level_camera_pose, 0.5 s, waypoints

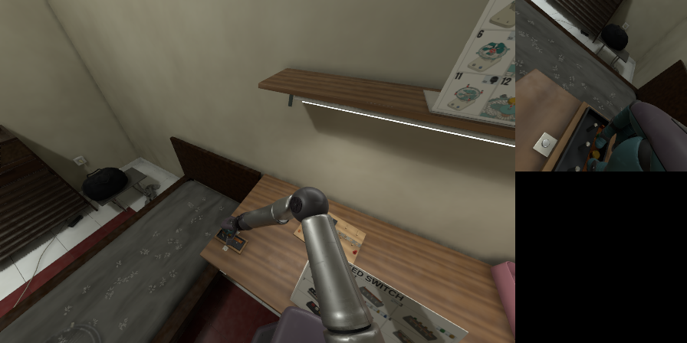R -147 864 431, 0 100 0, -86 0 51, 6, tips 15 31 125, 15 62 126, 6 44 71, -10 40 64, -22 40 57. Base. Camera 896, 0 69 73, 100 0 0
R463716358500600500414500551006t500500500i500500500m500500500r500500500l500500500 B500500500

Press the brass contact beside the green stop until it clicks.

R467713357500600500414500551006i500501500m500500503r500500502l500499502
